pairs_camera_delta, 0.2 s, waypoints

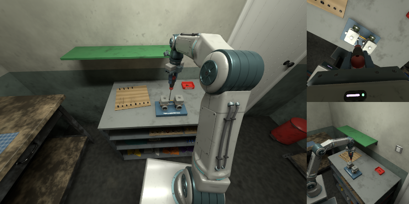R 123 -137 663, 0 70 71, 79 -44 43, 31. Camera 673, 0 -69 -72

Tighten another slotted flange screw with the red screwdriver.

position x=-1 y=-2 z=-2 rotation rx=+0.0 ry=+10.4 rz=+10.1 grip=-8
